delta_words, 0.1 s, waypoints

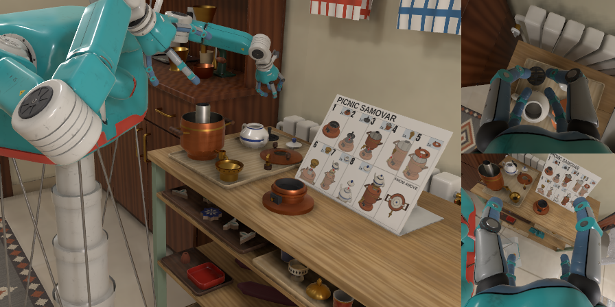R -96 209 1067, 48 62 62, 47 41 -78, 126, tips 0 -73 123, 72 0 123, 0 72 123, -72 0 123. L 172 477 1877, 29 83 47, 91 -39 12, 36, tips 0 25 123, 25 0 123, 0 -25 123, -25 0 123. Base. Camera 675, 1 36 93, 100 -4 0

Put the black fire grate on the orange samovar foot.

R down 1 L down 50 ccw 1 open 1i500500500m500500500r500500500 B500500500
